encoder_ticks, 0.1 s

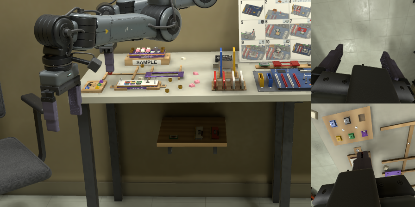R joints 2 -1 -25 85 -6 -87 15, 400 -71 70, 0 0 -100, 27 -96 0, 3. L joints 0 2 70 101 5 -103 -75, 166 627 169, 0 0 -100, 0 -100 0, 94. Torso joints 583. Base. Camera -470 1595 616, 36 -87 -35, -93 -37 -5
2067,2042,1764,3019,1984,1059,2215,3,2042,2072,2842,3196,2108,878,1196,94,583,0,0,2048

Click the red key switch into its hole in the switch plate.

2008,2069,1748,3086,1990,1054,2225,0,2042,2072,2842,3196,2108,878,1196,94,583,0,0,2048
